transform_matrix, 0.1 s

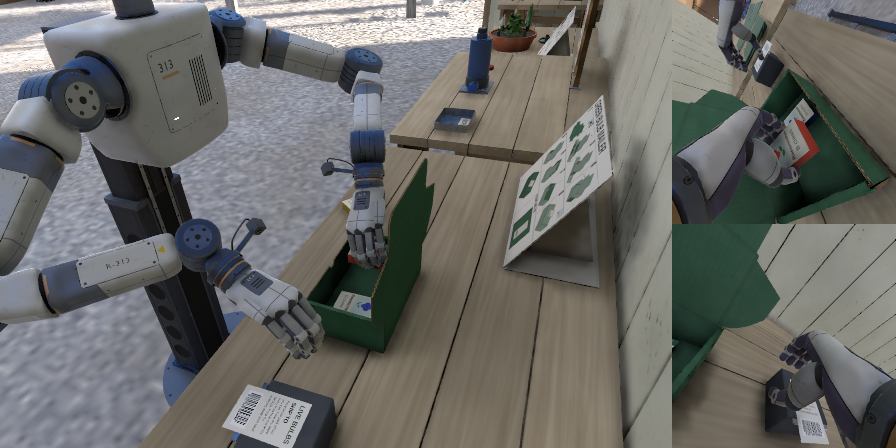R 508 -288 129, 40 -6 -91, 90 -14 40, 46, tips 15 16 124, 21 77 125, 4 77 125, -13 78 121, -27 80 110. L 523 -10 95, 30 0 -95, 0 100 0, 51, tips 15 -12 125, 21 -78 125, 4 -78 126, -13 -78 122, -27 -75 109. Base. Camera 793 -682 688, -38 72 -58, 91 41 -7
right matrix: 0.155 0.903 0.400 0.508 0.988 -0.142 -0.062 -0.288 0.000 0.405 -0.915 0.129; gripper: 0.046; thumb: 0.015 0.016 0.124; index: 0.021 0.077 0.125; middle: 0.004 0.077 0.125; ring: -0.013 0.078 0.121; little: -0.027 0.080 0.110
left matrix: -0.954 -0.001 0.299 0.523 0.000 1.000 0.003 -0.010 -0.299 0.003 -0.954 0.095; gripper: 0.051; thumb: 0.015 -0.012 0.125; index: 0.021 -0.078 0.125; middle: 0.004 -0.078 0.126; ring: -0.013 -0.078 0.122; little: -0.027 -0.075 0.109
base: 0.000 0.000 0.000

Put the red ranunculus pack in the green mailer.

right matrix: 0.154 0.903 0.400 0.508 0.988 -0.141 -0.062 -0.287 0.001 0.405 -0.914 0.129; thumb: 0.015 0.017 0.124
left matrix: -0.953 0.007 0.303 0.523 0.005 1.000 -0.005 -0.016 -0.303 -0.003 -0.953 0.053; gripper: 0.036; thumb: 0.015 -0.023 0.124; index: 0.021 -0.070 0.124; middle: 0.004 -0.074 0.125; ring: -0.013 -0.077 0.122
